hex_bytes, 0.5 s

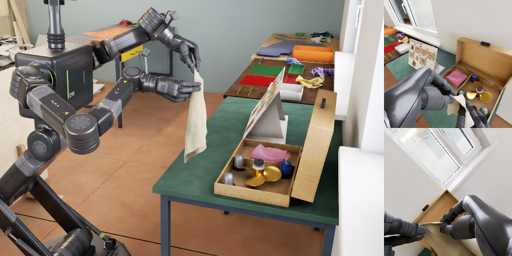R 22 402 1443, 88 17 43, 44 0 -90, 0, tips 16 37 126, 25 51 126, 9 53 127, -10 43 56, -22 41 51. L 16 351 1487, 33 87 -37, -75 0 -66, 0, tips 15 -42 125, 24 -50 126, 8 -49 126, -10 -43 56, -22 -42 51. Base. Camera 1556, 1 36 93, 100 -2 0

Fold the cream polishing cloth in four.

8297CE7E991971D7B3FFF8008008008008008008008008008008008008008008007C37D87F2744888922FFF800800800800800800800800800800800800800800800800800800
